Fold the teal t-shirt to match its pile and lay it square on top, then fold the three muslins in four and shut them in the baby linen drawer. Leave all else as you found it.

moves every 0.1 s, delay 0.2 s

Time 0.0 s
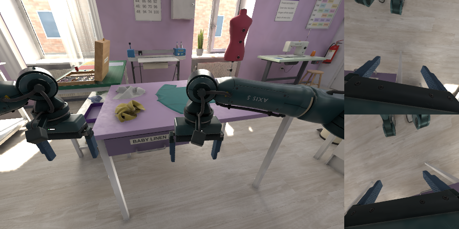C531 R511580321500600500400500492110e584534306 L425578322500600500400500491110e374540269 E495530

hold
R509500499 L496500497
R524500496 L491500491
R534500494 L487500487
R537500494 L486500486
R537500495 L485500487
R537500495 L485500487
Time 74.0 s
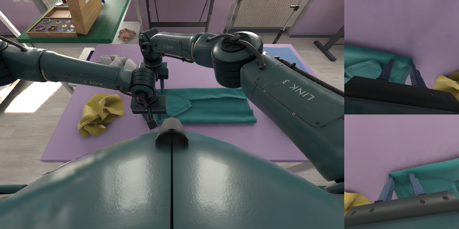C557 R478619355500599486600500500042e528544309 L478618322500599514400500500041e406541307 E500557

R501504500 L500503500
R500504500 L500503500
R500504499 L500503500
R500503499 L500503501
R500503500
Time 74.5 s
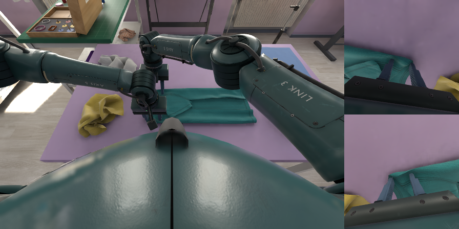C557 R478620354500599486600500500041e527545309 L478620322500599514400500500041e406542307 E500557

R500503500
L499503500
R500503500
R500503500499500500495 L500502500500500501495
R502503500 L501503500
R503503500500500500490 L502503500500500501494
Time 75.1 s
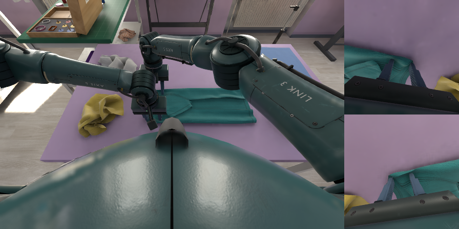C557 R478621354500599487600500500041e527545309 L478620322501599514400501500041e406542307 E500557

R503503500 L502503500
R502503499500500501495 L502503500500500501495
R503503500 L503503500
R503503500499500501495 L503503500499500501495
R504504500 L503503500
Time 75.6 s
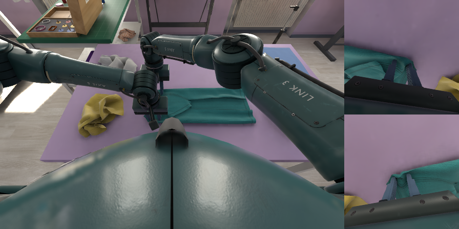C557 R479620354501599487600499500026e529545310 L480620322500599514400500500026e408542307 E500557

R503504499499500500495 L502502500500500500495
R504503500 L503503500
R504503500500500500491 L503503500500500500492
R507503500500500500491 L506503500500500500492
R507504500500500500495 L505503500
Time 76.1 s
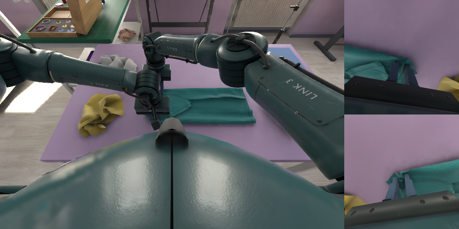C557 R481620354500599486600500500017e530544311 L481620322500599514400500500016e409543308 E500557

L503503500499500501495
R502503500
hold
L499503500500500500500
hold
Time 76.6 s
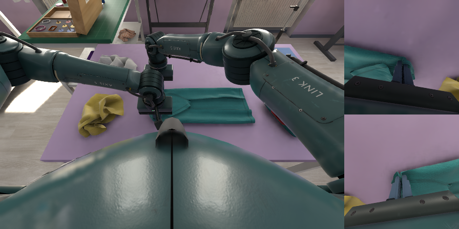C557 R482620354500599487600500501006e533543312 L483620322500599514400500500002e411543309 E500557

hold
hold
R502500500 L500499500500500501500
R502495500499501501500 L500495500500500502500
R503491500499501502500 L501491501500500502500
R503487500500500502500 L502487500500500502500
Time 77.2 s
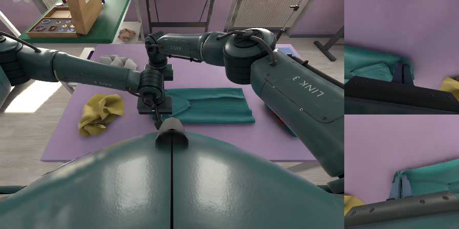C557 R483620354500599486600500500006e534543311 L483620322500599514400500500002e411543308 E500557

R503485500500500502500 L504485500500500502500
R504484500500500503500 L504484500500500503500
R506484500500500503500 L505484500500500503500
R507483500500500503500 L506484500500500503500
R507482500500501503500 L508482500500500503500
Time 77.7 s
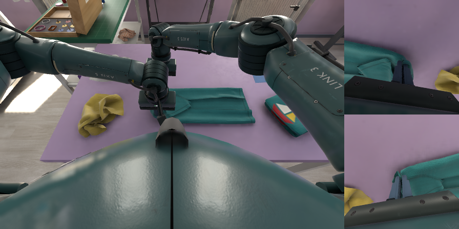C557 R485613354496599486600504500005e540539313 L484612322495599514400495500002e413539310 E500557

R509481501500501503500 L509482500500499503500
R511482500499500503500 L510482500500499503500
R512482500499500503500 L512482500500500503500
R513483500500500503500 L513483500500500503500
R513483500500500503500 L513484500500500503500
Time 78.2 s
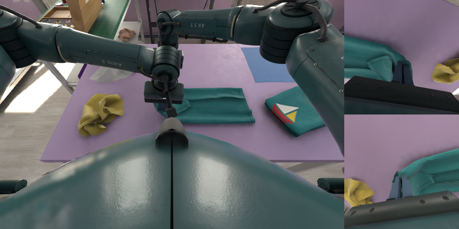C557 R489604354491599486600509499005e549532314 L488604322491599514400491499002e419534312 E500557

R513484500500500503500 L513485500500500503500
R513485500499500503500 L513485500500500503500
R513487500 L513486500
R512489500500500502500 L512488500500500502500
R511490500 L510491500500500502500
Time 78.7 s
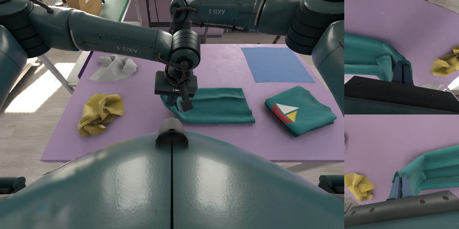C557 R496595354485598485599515499005e559528314 L496595322485598514401485499002e428529313 E500557

R510491501500501502500 L509492500500500502500
R506495500 L506495500
hold
hold
hold
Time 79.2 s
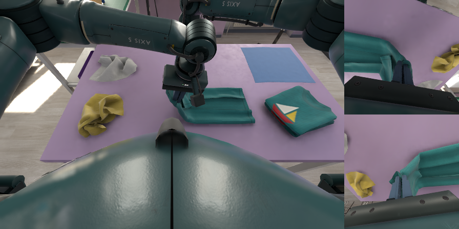C557 R501591354483597486598517498005e566525313 L500591322482597514402482499002e434527314 E500557

hold
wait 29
B500497500
B500492500
B500486500
B500481500
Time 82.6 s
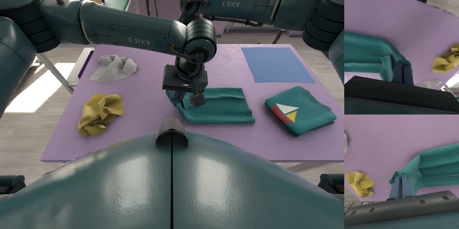C557 R501591354483597485599517498005e566525313 L500591322483597514402483499002e435527314 E500557

B500476500
B500472500
B500468500
B500465500
B500463500
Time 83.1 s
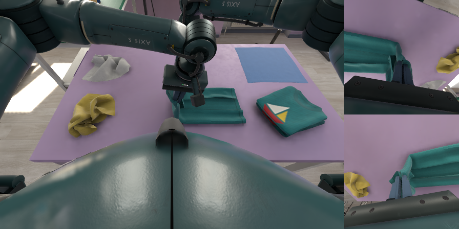C557 R501591354483597485599517498005e566525313 L500591322483598514402483499002e435527314 E500557

B500463500
B500463500
B500463500
B500465500
B500468500
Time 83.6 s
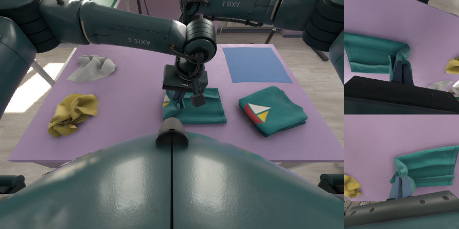C557 R501591354483597485598517498005e566525313 L500591322483597514402483499002e434527314 E500557

B500472500
B500477500
B500482500
B500488500
B500493500
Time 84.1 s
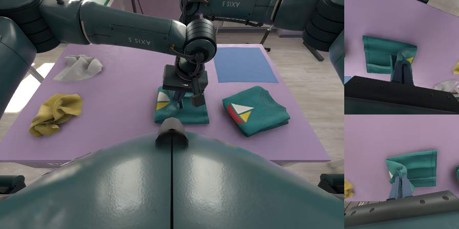C557 R500591354483597485598517498005e565525313 L500591322482597514402482499002e434527314 E500557

hold
hold
hold
hold
hold
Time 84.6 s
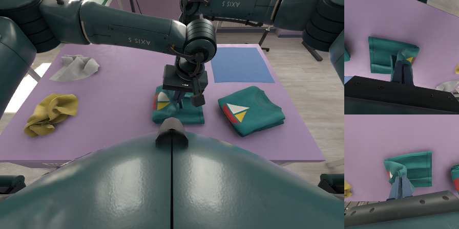C557 R501591354483597485598517498005e566525313 L500591322483597514402483499002e434527314 E500557

R503502500500500501500 L503502500500500501500
R506503500500500503500 L507503500500500503500
R510505500500500504500 L510505500500500504500
R511506501500500505500 L511506499500500505500
R511507501500501505500 L511507499500499505500
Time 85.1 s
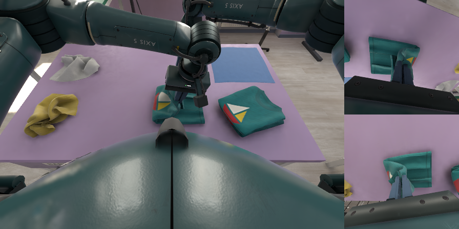C557 R502592354480597485598520498005e567526313 L502592322480597514402480499002e437527314 E500557

R511509500500501506500 L512509500500499506500
R512510500500500507500 L513510500500500506500
R513511500500500507500 L514511500500500507500
R512512501500501507500 L513512500500500507500
R512514501500501507500 L512514500500500507500
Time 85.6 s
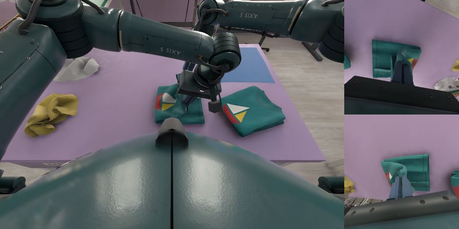C557 R508596354470594486595530498005e576530311 L508596322470595514405470498002e449529313 E500557

R511515500501500506500 L511515500501500506500
R510515500501500506500 L511515500501499506500
R509515500500500506500 L510515500500499506500
R508515501500501506500 L508515500500500506500
R507515501500501506500 L507515500500500506500
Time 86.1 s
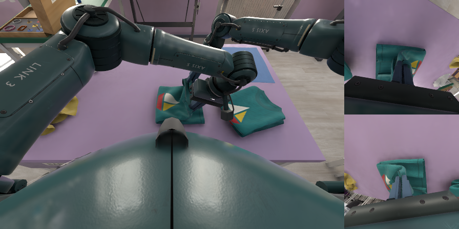C557 R513603355461591486592539497005e585536308 L514603322460591514408460497002e462534311 E500557

R506514500500500505500 L506513500500500505500
R505512500500500504500 L505512500500500504500e513515493
R504509500501500503500 L504510501500500503500e508519494
R502506500 L502506500500500502500e504515496
R501502500500500501500 Le501506499
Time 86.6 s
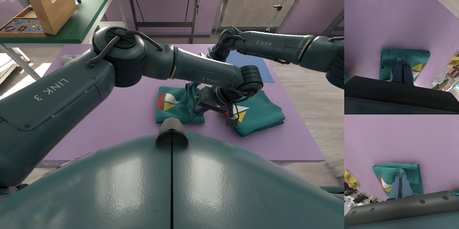C557 R517611355451586486587549497005e588543305 L518611322451586513413451497002e472540306 E500557

R500500500
hold
hold
hold
hold
hold
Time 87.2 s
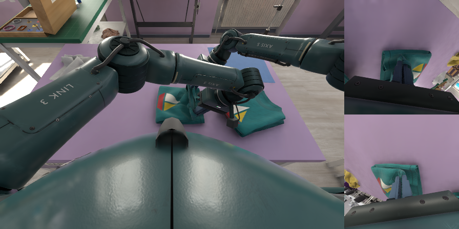C557 R517611355450586487587550497005e589544305 L518611322450586513413450497002e473544306 E500557

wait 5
R497502500 L498502500
R495503500 L495503500
R494504500 L493504500
R494503500500500500535 L494503500500500500538
R494501500 L494501500
R494498500 L494498499
R494497501 L493496500
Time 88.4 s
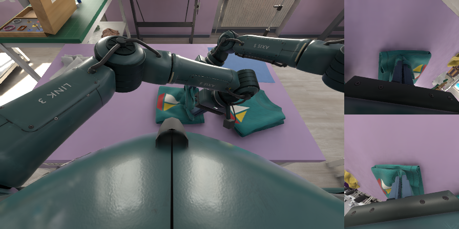C557 R515613355450586487587550497011e588545306 L516613322450586514413450497004e471544306 E500557

R493496501 L494496500
R494496500 L494497500
R495496500 L495497500
R502498500500500498500 L502498500500500498500
R509500500500500496500 L510499500500500496500
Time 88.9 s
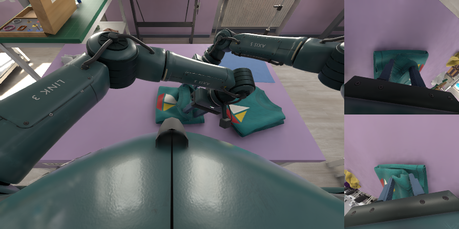C557 R512611355450586487587550497040e586544306 L513611322450586513413450497040e467543308 E500557

R515500500500500494500 L515500500500500494500
R517500500500500494500 L517500500500500493500
R518499500500499493500 L518499500500500492500
R519499500500499491500 L519498500500501492500
R519497500500499490500 L519497500500501491500
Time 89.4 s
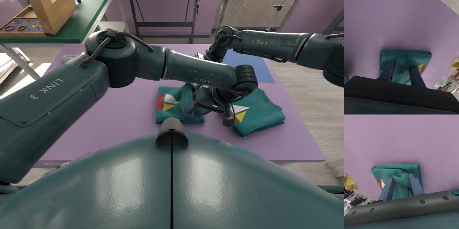C557 R516611355457589487590543497040e587542306 L517611322457589513410457497040e468542308 E500557

R519496500500500490500 L519497500500501490500
R518495500500500490500 L518496501500501490500
R517495500500499490500 L517494501500501490500
R515494500500499490500 L515493500500500490500
R514492500500499490500 L514493500500500490500
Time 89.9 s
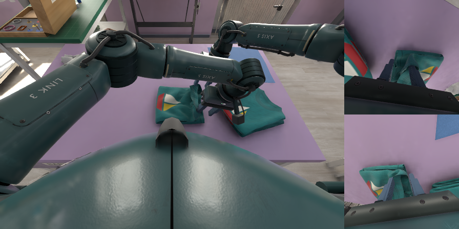C557 R525609355471595487596529498040e588536306 L526610322471595514404471498040e468542308 E500557

R512492499499500491500 L512493500500501490500
R511491500500500491500e495486502 L511492500500501491500
R509492500500499492500 L508491500500500492500
R506492500500499493500 L507491500500500492500
R505493500500500493500 L505493500500501493500
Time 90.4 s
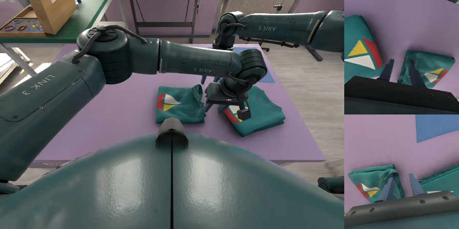C557 R534606355489598486599511499040e586531307 L534606322489598514401489499040e465541309 E500557

R504493500500500494500 L504494500500501495500
hold
hold
hold
hold
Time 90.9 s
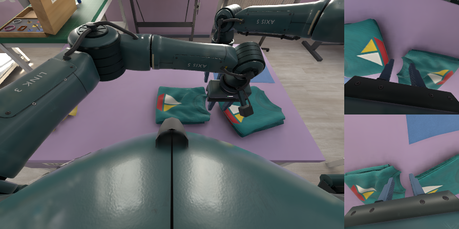C557 R536602355500599486600500500040e584527308 L537602322500599514400500500040e461540311 E500557

hold
hold
hold
L499501500
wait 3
R493500500500500500515 L494500500500500500515
R486500500 L487500500
R481501500500500501500 L482501500
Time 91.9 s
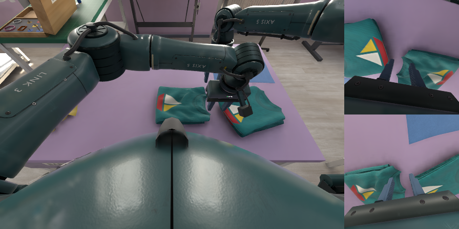C557 R536602355500599486600500500040e584527308 L536603322499599514400499500040e461540311 E500557

R480502500 L481502500500499501500
R479505500500500501500 L480504499
R479507500500499501500 L480506499500500501500
R480510499500500502500 L481510499500500501500
R482512500 L483512499
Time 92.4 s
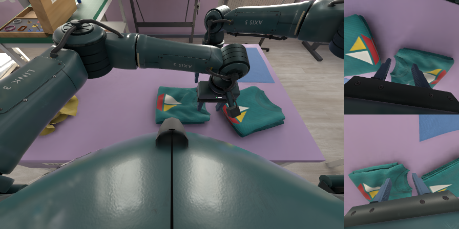C557 R527603355499599486600501500055e578528310 L528603321499599514400499499055e453540313 E500557

R486515500500500501500 L486515499499500502500
R489516500500499501500 L489516500
R492517500 L492517501500500501500
R494517500500500501500 L494517500
R497516500 L497516500500500501500
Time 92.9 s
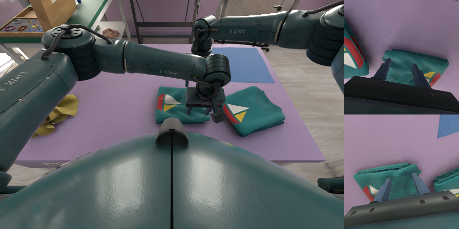C557 R519610355497599486600503500055e572533312 L520610321497599513400497499055e447543313 E500557

R498513500500500501500 L499513500
R499508500 L500508500
hold
hold
hold
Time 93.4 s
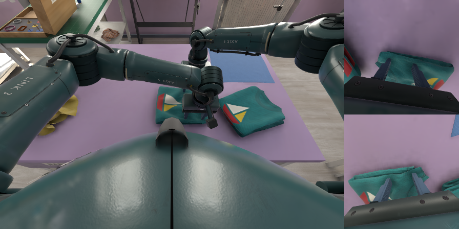C557 R517617355495599486600505501055e570537313 L518617321496599514400496499055e446546313 E500557

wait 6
R499502499 L498502500
R497504499 L497503500
R497505499 L498503500
R499505500 L499503500
R500504500 L499503501
